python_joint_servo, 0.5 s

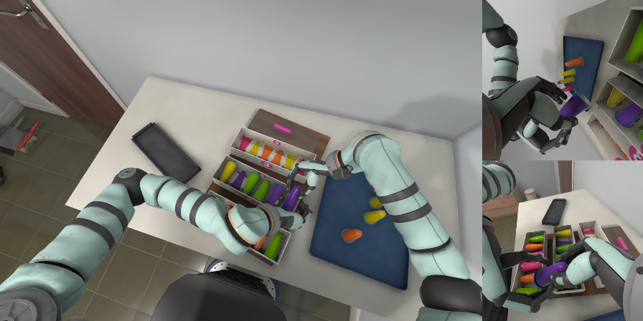R joints 54 40 -37 90 130 -104 48, 430 -84 206, -69 19 -70, 55 76 -34, 17, tips 13 24 104, 17 53 105, 3 54 105. L joints 59 24 -66 122 44 -84 14, 400 -83 192, 73 0 -68, 7 99 8, 38, tips 12 -14 104, 18 -65 106, 3 -64 106. Torso joints 283. Base. Camera 237 -29 760, 39 17 -91, 31 -95 -5
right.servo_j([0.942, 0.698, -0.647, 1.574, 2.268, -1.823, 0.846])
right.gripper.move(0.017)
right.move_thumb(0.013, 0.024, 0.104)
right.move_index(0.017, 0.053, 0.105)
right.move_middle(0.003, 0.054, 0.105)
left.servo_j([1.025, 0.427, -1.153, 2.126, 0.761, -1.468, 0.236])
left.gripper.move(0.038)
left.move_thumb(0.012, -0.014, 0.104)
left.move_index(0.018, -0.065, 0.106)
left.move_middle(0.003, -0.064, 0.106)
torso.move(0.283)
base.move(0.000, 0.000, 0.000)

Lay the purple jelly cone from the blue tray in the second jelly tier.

right.servo_j([0.945, 0.697, -0.647, 1.571, 2.271, -1.824, 0.846])
right.gripper.move(0.003)
right.move_thumb(0.014, 0.033, 0.101)
right.move_index(0.018, 0.047, 0.103)
right.move_middle(0.003, 0.051, 0.104)
left.servo_j([1.024, 0.426, -1.155, 2.114, 0.755, -1.460, 0.232])
left.gripper.move(0.027)
left.move_thumb(0.012, -0.019, 0.104)
left.move_index(0.018, -0.059, 0.106)
left.move_middle(0.003, -0.058, 0.106)
